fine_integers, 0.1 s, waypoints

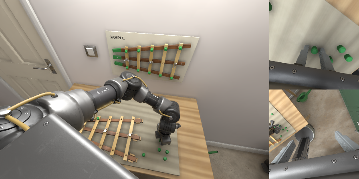R 453 -358 539, 0 0 -100, 0 -100 0, 110. L 442 61 28, 0 0 -100, -76 -65 0, 31. Base. Head 33 47. Camera 117 43 781, 58 37 -73, 54 -84 0
45321,-35819,53906,-31415,10,4,11000,44245,6058,2769,28493,-13233,47,3080,0,0,0,5715,8128

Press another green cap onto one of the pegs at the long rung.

45322,-35807,53908,-31414,10,5,11000,44254,6026,2863,28553,-13183,20,311,-94,2,-9,5715,8128
